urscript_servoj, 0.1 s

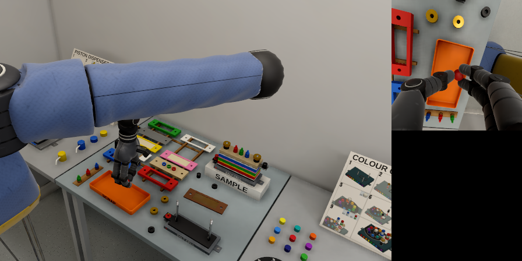R joints 89 32 -116 126 -68 -12 -7, 507 -115 116, -8 0 -100, -99 -15 8, 6, tips 0 -15 176, 15 13 178, -15 13 178. Torso joints 903. Base. Camera -131 -750 948, 72 41 -56, 54 -84 7
servoj([1.5572, 0.5599, -2.0331, 2.2031, -1.1941, -0.2067, -0.1305])
rq_move(245)
set_thumb([0.000, -0.015, 0.176])
set_index([0.015, 0.013, 0.178])
set_middle([-0.015, 0.013, 0.178])
set_torso([0.903])
set_base([0.000, 0.000, 0.0000])

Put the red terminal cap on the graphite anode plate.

servoj([1.5684, 0.6657, -2.0612, 2.2072, -1.1802, -0.2125, -0.2412])
rq_move(255)
set_thumb([0.000, -0.011, 0.175])
set_index([0.015, 0.010, 0.177])
set_middle([-0.015, 0.010, 0.177])
set_torso([0.904])
